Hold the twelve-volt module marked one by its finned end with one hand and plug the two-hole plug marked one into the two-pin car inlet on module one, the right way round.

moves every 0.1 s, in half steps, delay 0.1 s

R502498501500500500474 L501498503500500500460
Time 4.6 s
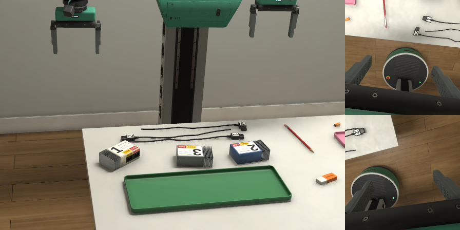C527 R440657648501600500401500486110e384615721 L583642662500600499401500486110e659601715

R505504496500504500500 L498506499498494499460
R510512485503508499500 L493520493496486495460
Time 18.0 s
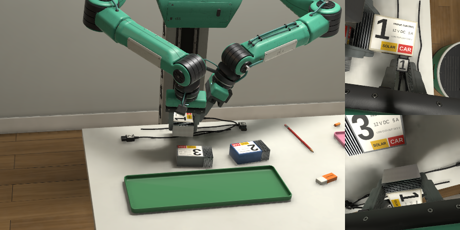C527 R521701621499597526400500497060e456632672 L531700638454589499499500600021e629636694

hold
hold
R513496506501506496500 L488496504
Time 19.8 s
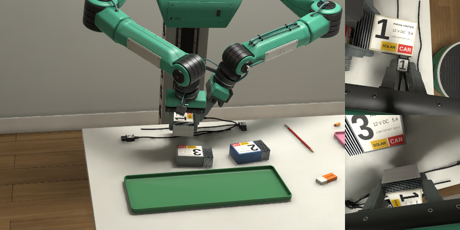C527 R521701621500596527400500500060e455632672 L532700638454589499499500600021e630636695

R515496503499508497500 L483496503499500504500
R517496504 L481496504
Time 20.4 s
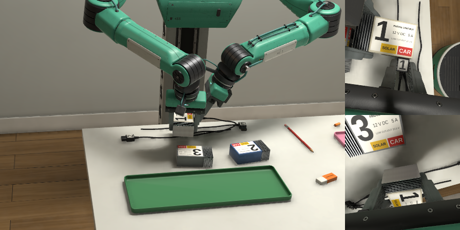C527 R521701621500596527400500500060e456632672 L531700637454589499499500600021e629636694

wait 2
R514496504499506497500 L488496504
R509496504498504499500 L492496504
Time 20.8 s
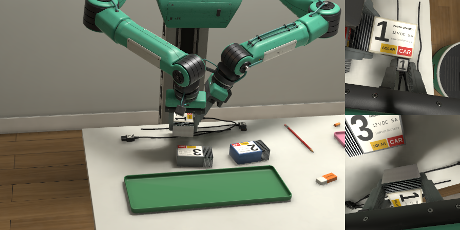C527 R521701621500596527400500500060e456632672 L531700637454589499499500600021e629636695

R505496503498502499500 L495496504499500502500
R502496504498500499500 L498496503500500500500
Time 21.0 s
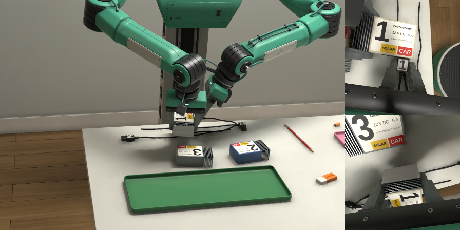C527 R521701621500596526400500500060e456632672 L531700638454589499499500600021e629636695

R498498503500498500500 L499496504
R498498503 L502498504500500500500
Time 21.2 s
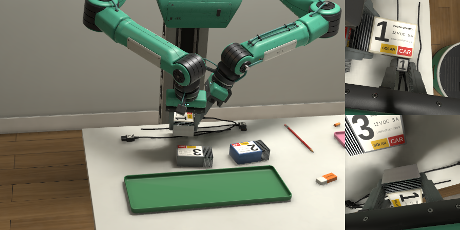C527 R521701621500596527400500499060e455632672 L531700638454589499499500600021e629636695

R496498502499498502500 L503498502
hold
hold
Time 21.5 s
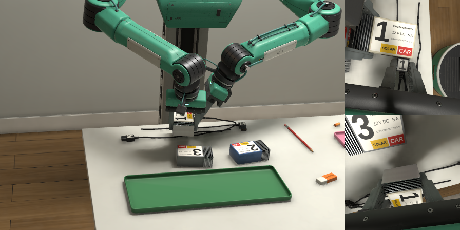C527 R521701621500596527400500499060e455632672 L531700638453588499499500600021e629636695

R499498502
R501498503500500500500 L502498501500500500523
R501498503
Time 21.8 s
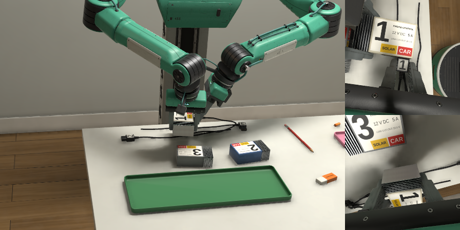C527 R521701621500596527400500499060e455632672 L531700638453588499499500600029e629636695

hold
hold
